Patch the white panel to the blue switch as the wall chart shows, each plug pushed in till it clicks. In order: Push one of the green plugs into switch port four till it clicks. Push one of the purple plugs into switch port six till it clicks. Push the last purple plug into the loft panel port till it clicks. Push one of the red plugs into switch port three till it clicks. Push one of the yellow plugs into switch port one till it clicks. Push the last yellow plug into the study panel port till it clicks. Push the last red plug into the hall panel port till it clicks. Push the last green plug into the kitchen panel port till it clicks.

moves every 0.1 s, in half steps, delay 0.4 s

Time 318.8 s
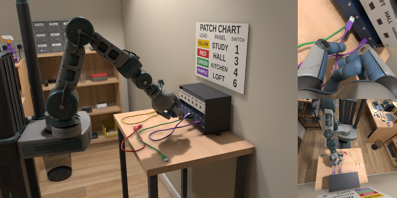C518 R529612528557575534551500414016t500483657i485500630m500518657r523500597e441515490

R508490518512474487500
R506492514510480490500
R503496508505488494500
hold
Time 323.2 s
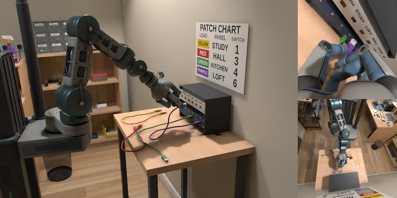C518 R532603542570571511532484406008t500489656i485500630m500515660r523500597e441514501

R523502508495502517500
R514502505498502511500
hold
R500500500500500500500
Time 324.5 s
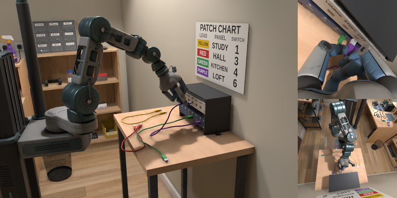C518 R537601545555584498523483404008t500489656i485500630m500515660r523500597e450515510

R501500501
hold
hold
hold
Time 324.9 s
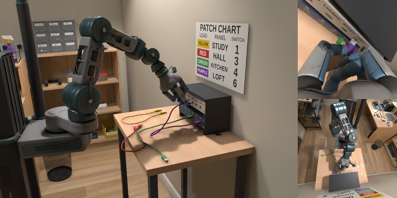C518 R539601546558581496520481404008t500489656i485500630m500515660r523500597e451516511

hold
R497500497
R496500496
R500498497
R504498501
hold
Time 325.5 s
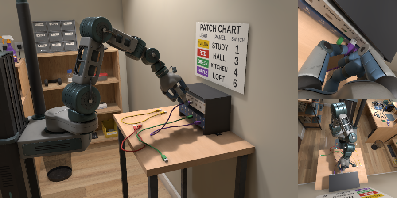C518 R539602546558581496520481404008t500489656i485500630m500515660r523500597e451516512

hold
hold
R497500500
R496500499
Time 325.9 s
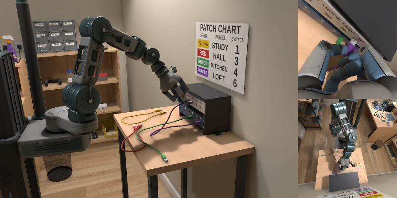C518 R539601546558581496520481404008t500489656i485500630m500515660r523500597e451516511

R497500500
R503500500
R504500501
hold
hold
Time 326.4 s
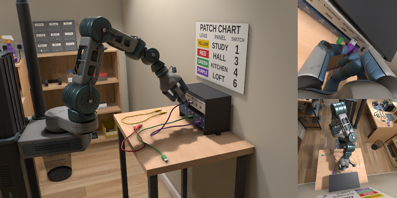C518 R538601546558582496520481404008t500489656i485500630m500515660r523500597e450516511

R501500501
R504500504
R506498503
R504498501
R504500501
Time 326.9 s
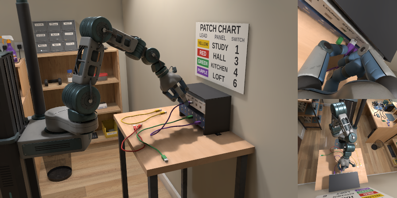C518 R539601546558581496520481404008t500489656i485500630m500515660r523500597e451516511

R506500503
hold
hold
hold
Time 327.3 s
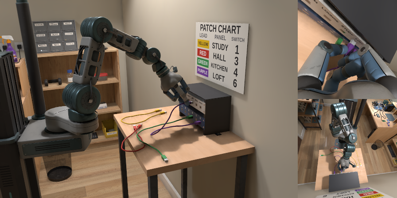C518 R540601546558582496520481404008t500489656i485500630m500515660r523500597e451516512

R506500503500500497500
hold
R507500504500500497500
R509500505
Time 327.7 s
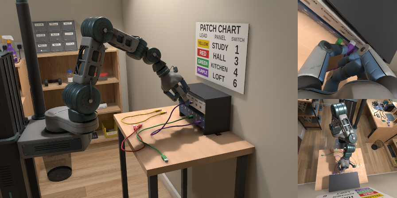C518 R540601546558582496520481404008t500489656i485500630m500515660r523500597e452516512

hold
hold
hold
R504500501
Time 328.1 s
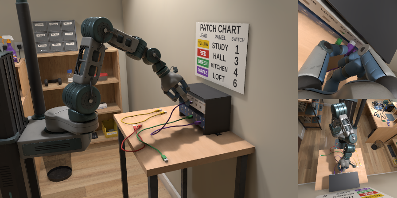C518 R540601546558581495520480404007t500489655i485500630m500516660r523500597e452516513

hold
hold
hold
Rt500494500m500507499
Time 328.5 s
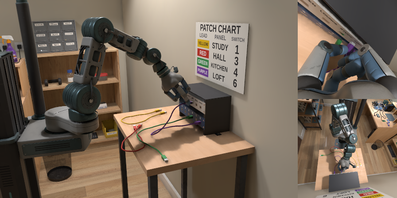C518 R541601547559581495520480404007t500489655i485500630m500516660r523500597e452516513

Rt500491500m500510500
Rt500488499m500510499
Rt500494500m500503498
Rt500501501m500496498
Rt500504502m500494499
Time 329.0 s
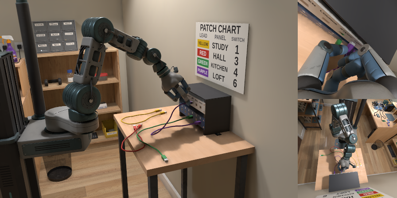C518 R541601547559581495520480404009t500488655i485500630m500516660r523500597e452516513

Rt500503502
Rm500497500
hold
hold
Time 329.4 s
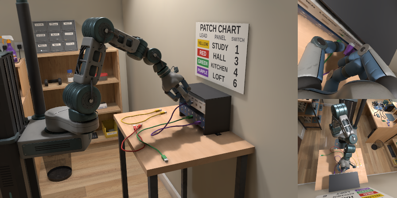C518 R541601547559581496520480404025t500479655i485500630m500523658r523500597e452516513

R497500497506498500500
R494502495508494500500
R493502493511492500500
R491502495511492500500
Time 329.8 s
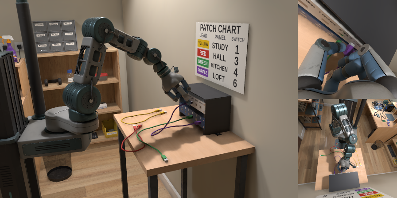C518 R541601547559581496520480404018t500482657i485500630m500519658r523500597e452516513

R493502496511492500500
R493502493511492500500
R493502493513492501500
R493502493513492501500
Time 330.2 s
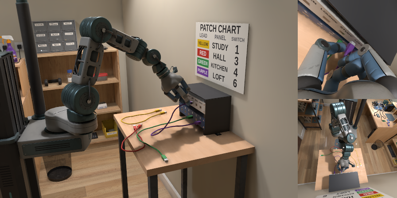C518 R540602546559580502523485404017t500482657i485500630m500518658r523500597e451516509

R494502495511494502500
R494500495510494501500
hold
R499500499503498500500
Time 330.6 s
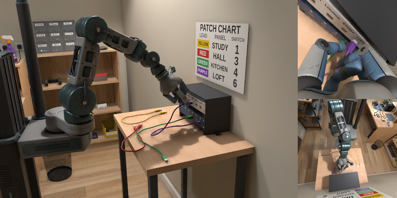C518 R539602545559580512528493404017t500482657i485500630m500518658r523500597e448515504

hold
hold
hold
Rt500510499m500489498
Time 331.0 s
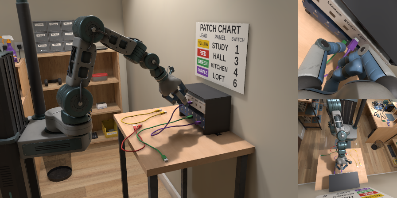C518 R538602544558579519532499405017t500482657i485500630m500518658r523500597e446514501

hold
Rm500491499
Rt500504500m500493499
R500500500t500506499m500490497
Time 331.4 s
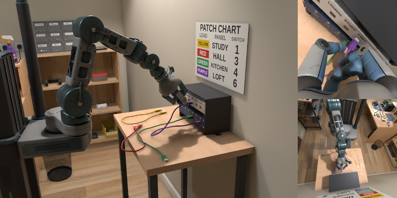C518 R538602545558579520533500405016t500482657i485500630m500518658r523500597e446514501

Rt500509497m500487494
Rt500511495m500484492
Rt500513493m500481488
Rt500515491
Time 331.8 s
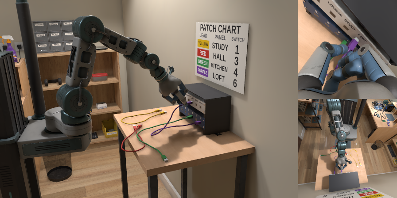C518 R538602545558579520532500405003t500489658i485500630m500511658r523500597e446514501

Rt500516489m500480488
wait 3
R506500503
R510500504
R513500504
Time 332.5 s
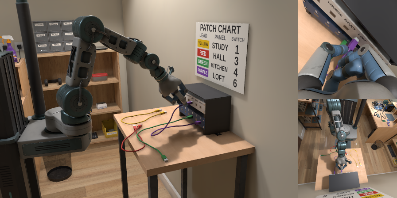C518 R538602545558579520532500405002t500490658i485500630m500511658r523500597e446514501

R516500507
R520498508
R522498509t500505498m500495497
R523498511t500507497m500492495
R527500512t500509496m500489493
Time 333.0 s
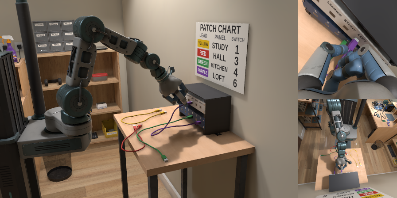C518 R538603545558579519532500405002t500490658i485500630m500510658r523500597e447515501

R530500512t500511496m500486492
R533500512t500512495m500482491
Rt500513494m500483492
hold
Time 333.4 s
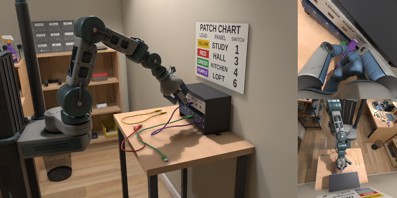C518 R539603545557580519532500405002t500490657i485500630m500511657r523500597e448515502

R527500509
R523500508
R519500506
R514500505
R510500501
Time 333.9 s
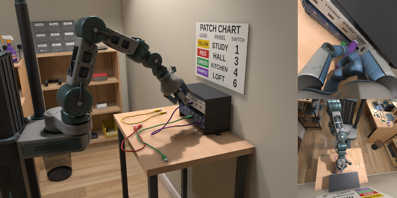C518 R539603545556580519533500405002t500492657i485500630m500513658r523500597e449515502

R507500501t500501498m500493497
Rm500488495
Rt500502496m500483492
R506500503t500505496m500483491
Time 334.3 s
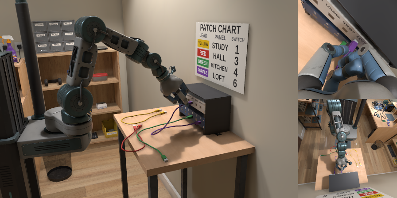C518 R539602545557580519533500405002t500492658i485500630m500513658r523500597e448515502

Rt500508496m500482490
Rt500512496m500481489
Rt500500497m500500497
Rt500495497m500509500
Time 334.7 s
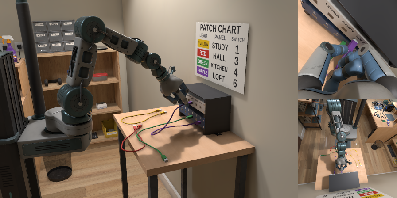C518 R539602545558579519532500405003t500489657i485500630m500511658r523500597e447515501

Rt500490496m500510500
Rt500488498m500510499
Rt500496502m500505500
Rt500502503m500500501
Rt500504503m500498501
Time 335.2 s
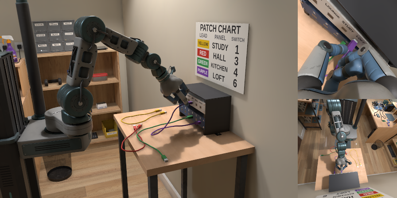C518 R539602545558579520532500405006t500487655i485500630m500512656r523500597e447515501

Rt500503502
Rm500498500
hold
hold
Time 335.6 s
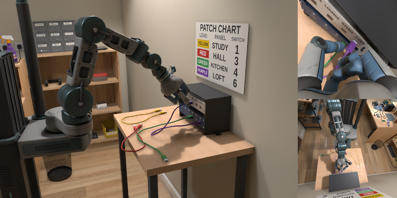C518 R540602545558579520533500405022t500479655i485500630m500521657r523500597e448515502

hold
R496500499
R490500496
R491500497
hold
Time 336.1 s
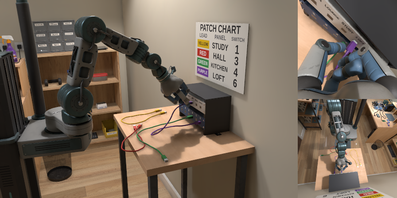C518 R540602545558579520533500405017t500482657i485500630m500518658r523500597e448515502

hold
Rt500511498m500489498
Rm500487497
hold
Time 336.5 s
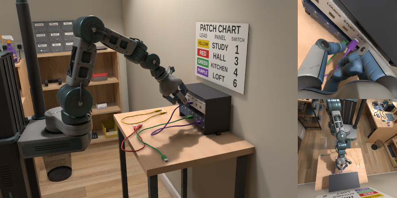C518 R538602545558579520533500405017t500482657i485500630m500518658r523500597e447515501

Rt500506499m500491497
Rt500509497m500485493
Rt500513495m500482491
Rt500516493m500480489
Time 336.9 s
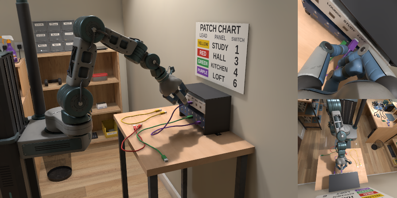C518 R538602545558579520533500405003t500490657i485500630m500512657r523500597e447515501

Rt500518490m500479487
Rt500520487m500479487
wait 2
R507502501
R511502502
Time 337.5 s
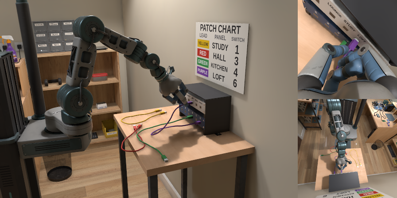C518 R538602545558579520533500405002t500492658i485500630m500513658r523500597e446514501

R514500505
R519500506
R523500508t500502497m500490495
R527500509t500504495m500484491
R529500510t500506494m500481490
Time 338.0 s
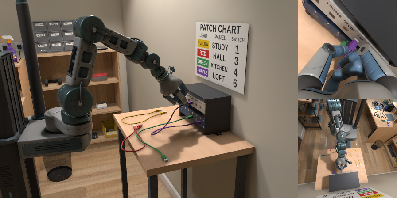C518 R538603545558579520533500405002t500492658i485500630m500513658r523500597e447515501

R532498513t500510493m500481490
R533498514t500515493
R537496516t500520492
hold
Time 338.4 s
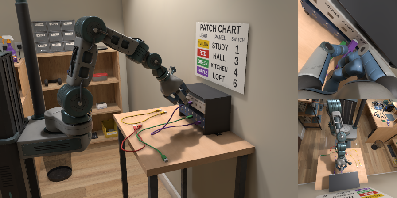C518 R539603545557580519532500405003t500490656i485500630m500511657r523500597e448515502

hold
R533498512t500505498m500488495
R527498509t500506496m500483492
R523500508t500508495m500482491
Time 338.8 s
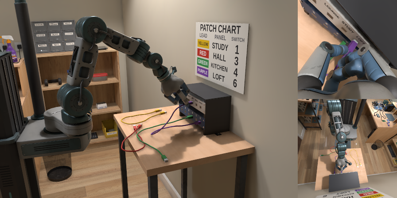C518 R540603545556581519533500405002t500491657i485500630m500512657r523500597e449515503

R516500507t500511493m500481490
R506500503t500514491m500480488
R501502501t500517490m500479487
hold
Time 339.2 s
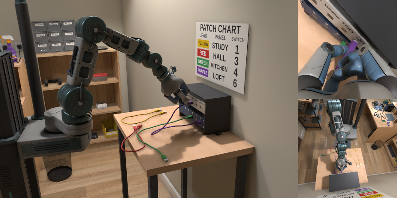C518 R540602545557580519533500405003t500490657i485500630m500512658r523500597e449515502

hold
Rt500492500m500508500
Rt500486499m500510499
Rt500485498
